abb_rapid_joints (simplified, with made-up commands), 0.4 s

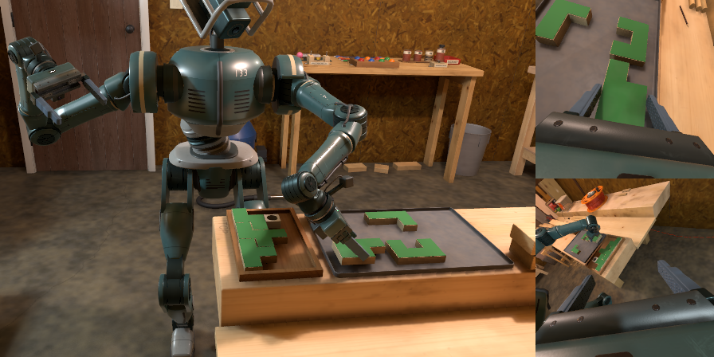R joints -4 61 53 125 -66 89 -3, 343 -338 299, 56 65 -51, 65 -73 -21, 110. L joints 84 21 -101 63 -123 106 131, 575 287 43, 1 71 -71, 100 -1 0, 78. Torso joints 303. Base. Camera 1476 -99 602, -90 17 -39, 16 99 5
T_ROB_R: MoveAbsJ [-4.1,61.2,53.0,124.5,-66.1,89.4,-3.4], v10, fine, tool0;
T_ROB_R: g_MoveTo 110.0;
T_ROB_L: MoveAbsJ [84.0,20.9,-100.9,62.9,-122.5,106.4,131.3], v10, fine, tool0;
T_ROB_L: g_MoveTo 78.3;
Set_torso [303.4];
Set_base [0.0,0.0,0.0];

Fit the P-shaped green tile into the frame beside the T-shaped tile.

T_ROB_L: MoveAbsJ [88.8,25.6,-101.2,74.4,-123.9,105.8,125.6], v150, fine, tool0;
T_ROB_L: g_MoveTo 69.2;
